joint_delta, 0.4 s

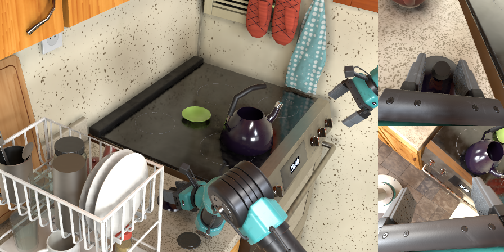R joints -9 -1 108 4 43 112, 518 -273 322, 50 41 -76, 84 -43 32, 94. L joints -5 51 104 -155 49 -32, 793 107 25, 92 12 -37, 12 -99 0, 48. Camera -159 981 1092, 61 -58 -54, -66 -75 6

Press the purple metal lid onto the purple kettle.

L500500500500501500456
